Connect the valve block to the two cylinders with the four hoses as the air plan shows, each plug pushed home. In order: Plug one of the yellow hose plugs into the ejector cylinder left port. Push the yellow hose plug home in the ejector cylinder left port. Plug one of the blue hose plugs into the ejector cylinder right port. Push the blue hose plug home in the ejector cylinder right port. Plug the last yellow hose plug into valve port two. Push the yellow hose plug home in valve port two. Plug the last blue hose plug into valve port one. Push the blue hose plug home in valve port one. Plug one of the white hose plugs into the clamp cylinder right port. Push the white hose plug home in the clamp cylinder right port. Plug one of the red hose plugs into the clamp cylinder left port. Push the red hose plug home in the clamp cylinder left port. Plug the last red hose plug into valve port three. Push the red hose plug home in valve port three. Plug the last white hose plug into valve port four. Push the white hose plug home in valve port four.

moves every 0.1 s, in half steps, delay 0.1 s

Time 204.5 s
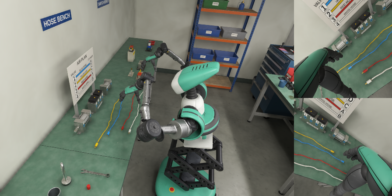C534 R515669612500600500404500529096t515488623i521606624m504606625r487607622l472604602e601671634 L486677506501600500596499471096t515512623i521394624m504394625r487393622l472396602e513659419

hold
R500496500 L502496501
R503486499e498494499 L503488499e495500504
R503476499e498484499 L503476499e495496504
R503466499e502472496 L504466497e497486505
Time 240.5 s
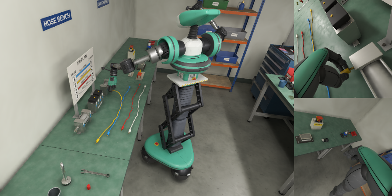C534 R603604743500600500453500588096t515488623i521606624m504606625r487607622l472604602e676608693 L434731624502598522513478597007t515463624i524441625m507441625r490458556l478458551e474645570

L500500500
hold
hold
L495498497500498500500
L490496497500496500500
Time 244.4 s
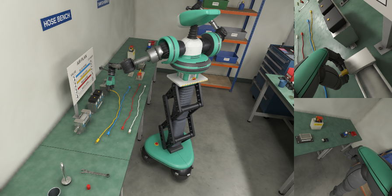C534 R603604743499600500453500588096t515488623i521606624m504606625r487607622l472604602e676608693 L430731624503598521512479597016t515468623i523436625m507436625r490457557l478458551e474646573

L504502497i500502500m500501500r500500504l500501503
Lm500502500r500500503l500500503
Lr500500502l500500502
Lt500497500i500502500m500503500r500500504l501501503
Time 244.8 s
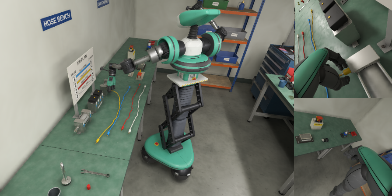C534 R603604743499600500453500588096t515488623i521606624m504606625r487607622l472604602e676608693 L432732624504598521511479597021t515471624i523436625m507435625r490459563l478460556e474646573

L500500500500502500500t500495500i500504500m500505500r500500503
Lt500495500m500505500
Lt500495500i500504500m500505500
Lt500500499i500504500m500505500
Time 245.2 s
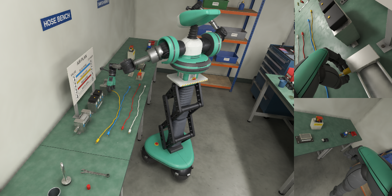C534 R603604743499600500453500588096t515488623i521606624m504606625r487607622l472604602e676608693 L432732624504598521512479597013t515467625i523439625m507439625r490460566l479461559e474646572

Li500499500m500506500
L497500501m500506500
L497498505501502498500m499506500
L496496507t501500500m499507499
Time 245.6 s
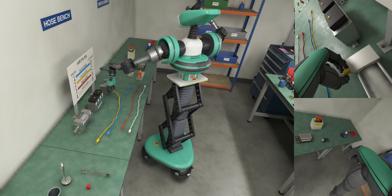C534 R603604743499600500453500588096t515488623i521606624m504606625r487607622l472604602e676608693 L432732624504598521512479597011t515468624i523439625m507445626r490460566l479461559e474646573

L494496508m500508498
L489498508t501489497i499505498m500509495r500500499
L485496508t504466485i498517494m498519488r500500497l500500498
L482496509t508450467i496526487m496528479
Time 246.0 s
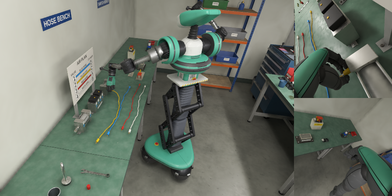C534 R603604743499600500453500588096t515488623i521606624m504606625r487607622l472604602e676608693 L432732624506598521513479597010t515468624i523439625m507446627r490460566l479461559e475647574

L478496509t510448461i495528485m496531476r500500497l501500497
L473496509t510449462r500500497
L470496510i495529485m497531477r500500497l501499498
L469494511i494530484m496532477r500500497l501499498
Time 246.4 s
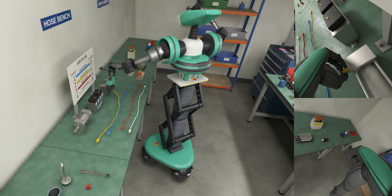C534 R604604743499600500453500588096t515488623i521606624m504606625r487607622l472604602e676608693 L431732625506598520513479597003t514462622i524440625m506447626r490460562l479461556e475647575

L466494514t511450462i494531483m496533476r500500497l500500498
L466496514i494532483l500500498
L464496513r500499497l500500498
L495504502502500501500
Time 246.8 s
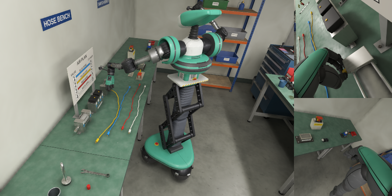C534 R604604742499600500453500588096t515488623i521606624m504606625r487607622l472604602e676608693 L430731625507598520512480597002t513461622i524439625m506447627r491460559l479460554e475648577

L496504503
Li494533483m496533475r499499499l500499499
L493502505501500503500
hold
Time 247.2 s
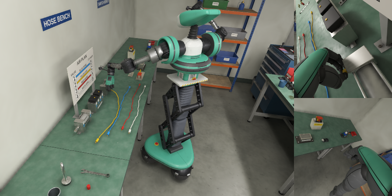C534 R603604743499600500453500588096t515488623i521606624m504606625r487607622l472604602e676608693 L430732625508598520512480597002t514461622i524439626m506448627r490459557l479460552e475647576

Li494533482m495533475r500498499l500499499
L495500504504500502500
L503500504
L508500502
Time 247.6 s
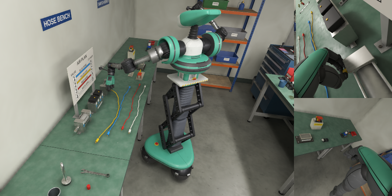C534 R604604743499600500453500588096t515488623i521606624m504606625r487607622l472604602e676608693 L430731625506598520512479597002t515461622i524440626m507448627r490457556l478458551e475647575

hold
L507500504
hold
hold
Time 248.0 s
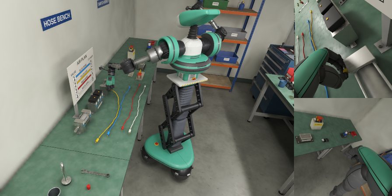C534 R603604743500600500453500588096t515488623i521606624m504606625r487607622l472604602e676608693 L430731625505598521512479597002t515461622i524440626m507448627r490457556l478458551e474647574

hold
hold
hold
L502498501500500500500
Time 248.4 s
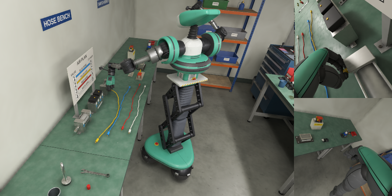C534 R603604743500600500453500588096t515488623i521606624m504606625r487607622l472604602e676608693 L430731625505598521512479597002t516461622i524440626m507448627r490457556l478458551e474647574

hold
Lt510449461m494533475
hold
L500500500
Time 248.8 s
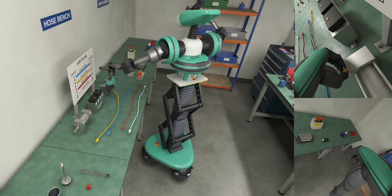C534 R603604743500600500453500588096t515488623i521606624m504606625r487607622l472604602e676608693 L430731625505598521512479597002t516461622i524440626m507449627r490457556l478458551e475647574

hold
hold
hold
hold
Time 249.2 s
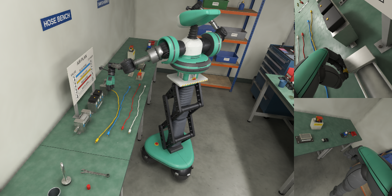C534 R603604743499600500453500588096t515488623i521606624m504606625r487607622l472604602e676608693 L430731625505598521512479597002t516461622i524440626m507449627r490457556l478458551e475647574

Lt508451466i494531484m495530477r500500501l500500501
Lt504469484i497517492m498513489r500500503
Lt500501500i499498498m499490498r500504506l501502505
Lt499515502i500490499m500480499r500503508l501502507
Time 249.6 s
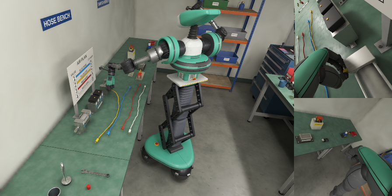C534 R603604743499600500453500588096t515488623i521606624m504606625r487607622l472604602e676608693 L430731625505598521512479597003t516462623i524440626m506448627r490457557l478458551e475647574

Lt500517502i500490500m500484498
Lt500517502i500491501m500489499r500500504l500501504
Lt500506500i499497500m500497499l500500502
Lt500500499i499501500m500501500l500500501
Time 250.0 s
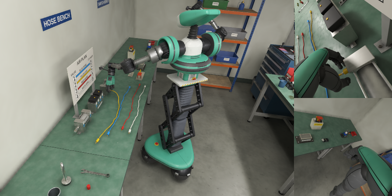C534 R603604743499600500453500588096t515488623i521606624m504606625r487607622l472604602e676608693 L430731625505598521512478597033t515477625i524429625m506429625r490460565l479461558e475647574

L501494498t500498500
L504482497t500498500
L512468495
L521458490
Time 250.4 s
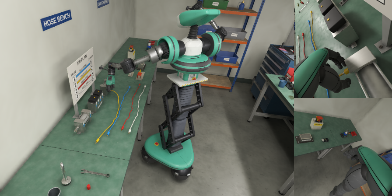C534 R603604743499600500453500588096t515488623i521606624m504606625r487607622l472604602e676608693 L431730625505598521512479597033t515477624i523430625m506429625r490460566l479461559e474646573

L531454491500506500500
L547460497499518502500
L553470507498528504500
L552482513497534505500
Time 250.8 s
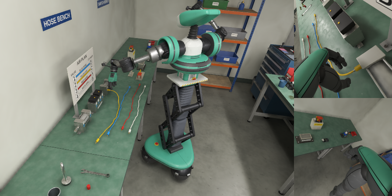C534 R603604743499600500453500588096t515488623i521606624m504606625r487607622l472604602e676608693 L437721623505598521518479596032t515477624i523430625m506429625r490460566l479461559e473640565

L546490519497536505500
L543496522497536505500
L539500525497536505500
L535502527497538505500
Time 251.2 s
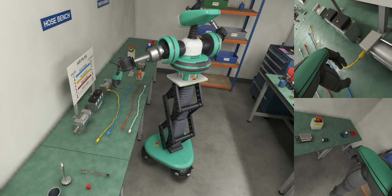C534 R603604743499600500453500588096t515488623i521606624m504606625r487607622l472604602e676608693 L448718627506598517543482588032t515477624i523430625m506430625r490460566l479461559e473638563

L533504528497538505500
L531504527497536505500
L530506529496536507500
L527508530496536507500
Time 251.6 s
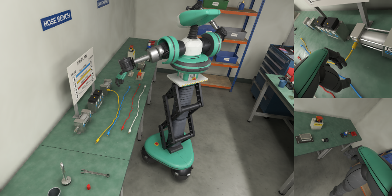C534 R603604743499600500453500588096t515488623i521606624m504606625r487607622l472604602e676608693 L455719632506599514566486573032t515477624i523430625m506430625r490460566l479461559e473640564

L527508530497536505500
L526508529499536506500
L526510532499536506500
L525510531497536505500
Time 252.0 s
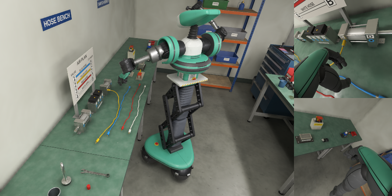C534 R603604743499600500453500588096t515488623i521606624m504606625r487607622l472604602e676608693 L461721638504599510584491553032t515477624i523430625m506430625r490460566l479461559e474643566

L524512532497536505500e501506516
L523514534497538505500
L523514534499538506500
L523516534499536506500
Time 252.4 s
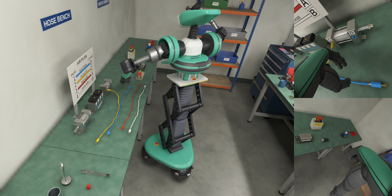C534 R603604743499600500453500588096t515488623i521606624m504606625r487607622l472604602e676608693 L466723645503600507596495528032t515477624i523430625m506430625r490460566l479461559e474645570

L522518536496536507500
L521522538496536507500
L521526538497534505500
L519530537500532504500
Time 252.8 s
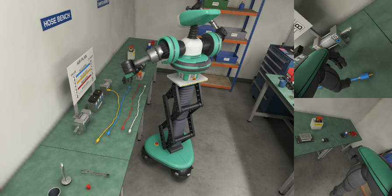C534 R603604743499600500453500588096t515488623i521606624m504606625r487607622l472604602e676608693 L471728653499600505600501501032t515477624i523430625m506430625r490460566l479461559e476649573

L517534533500526504500
L512538524
L508532515
L504518506
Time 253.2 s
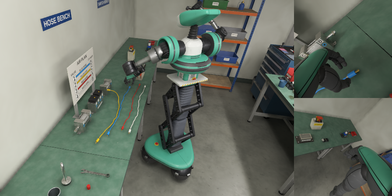C534 R603604743499600500453500588096t515488623i521606624m504606625r487607622l472604602e676608693 L474735660497600504599503483032t515477624i523430625m506430625r490460566l479461559e478654578

hold
hold
hold
L496506495t500496500i500505500m500504500
L492514494498498499500
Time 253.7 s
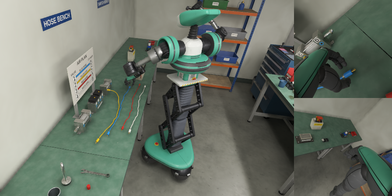C534 R603604743499600500453500588096t515488623i521606624m504606625r487607622l472604602e676608693 L475737661497600505599503484032t515477624i523430625m506430625r490460566l479461559e479655579

L494522495t500496500i500505500m500504500
L498524499500498500500t500496500i500505500m500504500
L500522500t500496500i500505500m500504500
L499514497t500496500i500505500m500504500
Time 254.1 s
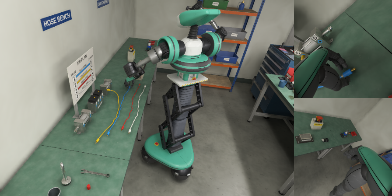C534 R603604743499600500453500588096t515488623i521606624m504606625r487607622l472604602e676608693 L474741660498600504599503485022t515472624i523436625m506434625r490460566l479461559e480656579

L501506498t500496500i500505500m500505500
Lt500496500i500505500m500504500
Lt500495500m500505500
Lt499500500i500500499m500505500
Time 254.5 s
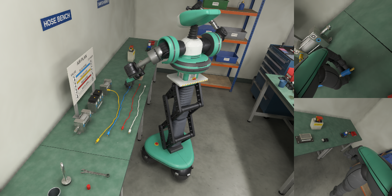C534 R603604743499600500453500588096t515488623i521606624m504606625r487607622l472604602e676608693 L474743660498600504599503485013t515469625i524441626m506440625r490460566l479461559e481657580

L498504499t501487496i499507497m500505498
Lt504464483i496519492m499515491r500500498l500500498
Lt508447465i494527486m498523484r500500497l501500497
Lt510446459i494530483m498526482
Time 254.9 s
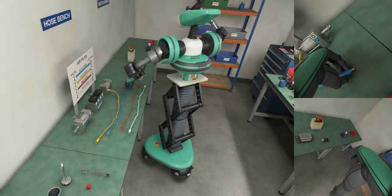C534 R603604743499600500453500588096t515488623i521606624m504606625r487607622l472604602e676608693 L474743660498600504599503485009t515467624i523443625m506442625r490460565l478461559e481657580

Lt510446460i495531483r500500497l501499497
Lr500500497
L498502499i493531482m498527482l500500498
L498498499t509448461r500500497l500500498
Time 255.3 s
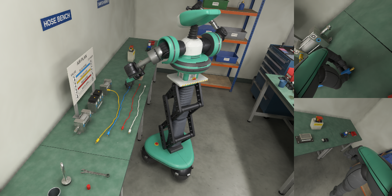C534 R603604743499600500453500588096t515488623i521606624m504606625r487607622l472604602e676608693 L474743660498600504599503485007t516465623i523443626m506443625r490460561l479460555e481657580

L498492499500498500500e494492504
L496484500501492498500r500499497l500499498
L496480500500486496500
L495478502501478494500
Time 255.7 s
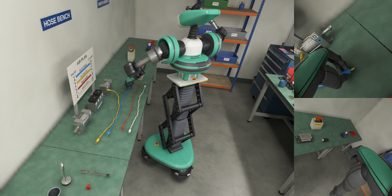C534 R603605743500600500453500588096t515488623i521606624m504606625r487607622l472604602e676608693 L473742660498600504599502487007t516465623i524443626m506442625r490460558l479460553e480656580

L493480501501470494500r499499499l500499499
L491482500501466494500
L494484499502464492500
L494484499502464492500r500499499l500500499
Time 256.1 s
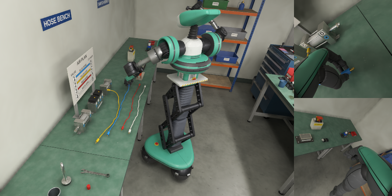C534 R603604743499600500453500588096t515488623i521606624m504606625r487607622l472604602e676608693 L472737660502600505600498508007t516465623i524443626m506442625r490459557l478458552e480656581

L491484500501466494500
L491484500501466494500
L492486498502466492500
L492486498502466492500
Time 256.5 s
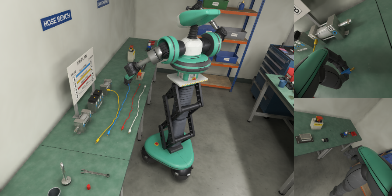C534 R603604743499600500453500588096t515488623i521606624m504606625r487607622l472604602e676608693 L470734660506600507594492533007t515465623i524443626m506442625r490458556l478458551e481658584

L492488498501464494500e501500516
L489488499501464494500
L487488498502466492500
L487486498502466492500
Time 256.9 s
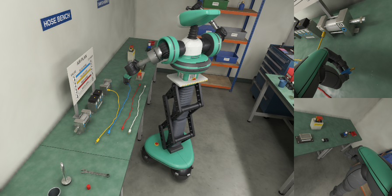C534 R603605743500600500453500588096t515488623i521606624m504606625r487607622l472604602e676609693 L468732660509599510582487556007t515465623i524443626m506442625r490458556l478458551e482658587

L487488495502466492500
L487488495501468494500
L485490494501472494500
L480492494502478496500
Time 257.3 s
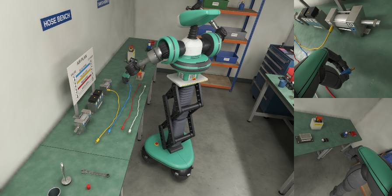C534 R603604743499600500453500588096t515488623i521606624m504606625r487607622l472604602e676608693 L466729659511598514564482574007t515465623i524443626m506442625r490458556l478458551e482658589

L480494494501486498500
L487496495
hold
hold
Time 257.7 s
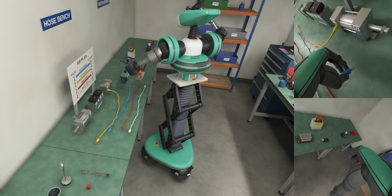C534 R603604743499600500453500588096t515488623i521606624m504606625r487607622l472604602e676608693 L462728658511598516555480581007t515465623i524443626m506442625r490458556l478458551e482658589

hold
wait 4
L488504489503490499500
L475506478507480499500
L467506472512474499500
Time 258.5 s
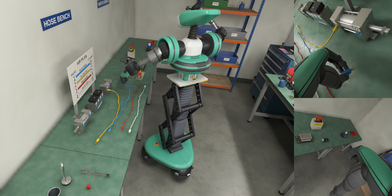C534 R603604743499600500453500588096t515488623i521606624m504606625r487607622l472604602e676608693 L461728658511598517553480582007t515465623i524443626m506442625r490458556l478458551e482658588

L465506475514470498500t509449462i493532481m498528481r500499500
L464508479514468498500
L462508483512468499500
L459506488512470499500
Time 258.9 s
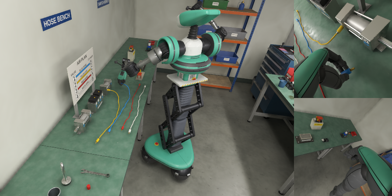C534 R603604743499600500453500588096t515488623i521606624m504606625r487607622l472604602e676608693 L454730653507596528535471589007t516465623i524443626m506442625r490457556l478458551e481658583

L457506491512470499500e496492495
L454504494512476499500
L452504498507484499500
L462502500
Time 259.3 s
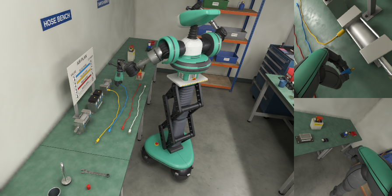C534 R603604743499600500453500588096t515488623i521606624m504606625r487607622l472604602e676608693 L444731651501593537515463592007t515465623i524443626m507442625r490457556l478458551e480657582

L476500503502498501500
L490500502
hold
hold
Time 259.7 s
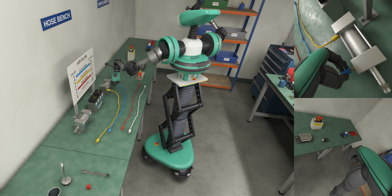C534 R603605743500600500453500588096t515488623i521606624m504606625r487607622l472604602e676608693 L438732652500592538512462592007t515465623i524443626m507442625r490457556l478458551e480656585

L496498500
L490496502500498500500
L490496502
L492498503
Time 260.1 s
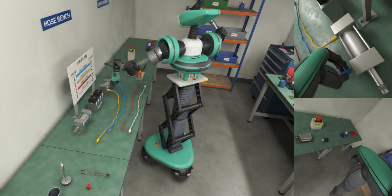C534 R603604743499600500453500588096t515488623i521606624m504606625r487607622l472604602e676608693 L437731652500592539511462592007t515465623i524443626m507442625r490457556l478458551e480656585

L493500501
L493500501
hold
L497498501
